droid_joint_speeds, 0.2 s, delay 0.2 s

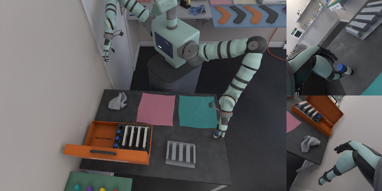R joints -34 136 54 123 113 -46 48, 430 -176 274, 0 0 -100, 86 50 0, 81, tips 13 -10 103, 18 89 104, 3 90 105. L joints 61 140 -117 126 9 -23 128, 185 607 82, 3 3 -100, -69 -72 -4, 36, tips 12 -15 104, 18 -63 106, 3 -64 105. Torso joints 243. Base. Camera 709 720 1010, -29 -52 -80, -82 57 -8

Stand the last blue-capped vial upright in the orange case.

[0.00, 0.00, 0.00, 0.00, 0.00, 0.00, 0.00, 0.00, 0.000, 0.000, 0.000, 0.000, 0.000, 0.000, 0.000, 0.000, 0.000, 0.12, -0.06, -0.14, -0.03, -0.07, -0.05, 0.06, 0.55, 0.000, 0.000, 0.000, 0.000, 0.000, 0.000, 0.000, 0.000, 0.000, 0.000, 0.000, 0.000, 0.00]
